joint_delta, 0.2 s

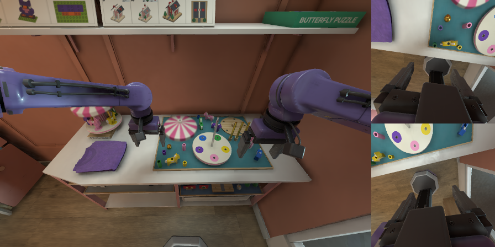R joints 151 60 60 124 -15 -117 97, 365 -218 1097, 0 0 -100, 0 -100 0, 94. L joints 158 20 30 109 -10 -75 59, 453 151 1030, 0 0 -100, 0 -100 0, 94. Torso joints 704. Base. Camera 135 1 1426, 74 2 -67, 2 -100 0

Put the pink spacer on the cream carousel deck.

R504503500504502498503500 L504500501505500501502500 B546501521
